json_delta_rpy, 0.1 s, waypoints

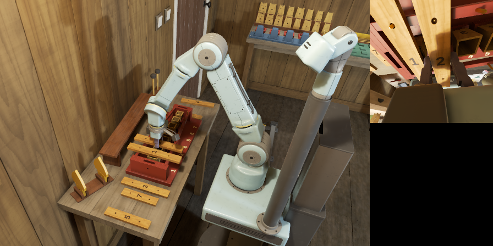R 455 22 116, 0 0 -100, 4 -100 0, 33. Base. Camera 59 870 979, 24 -75 -62, -94 -35 5

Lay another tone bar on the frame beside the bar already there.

{"arm": {"position": {"x": 0.1, "y": -0.1, "z": -10.2}, "rotation": {"roll": 0.1, "pitch": -0.3, "yaw": -0.4}, "grip": 0.32}, "base": {"forward": 0.1, "left": 0.3, "turn_left": 0.0}}
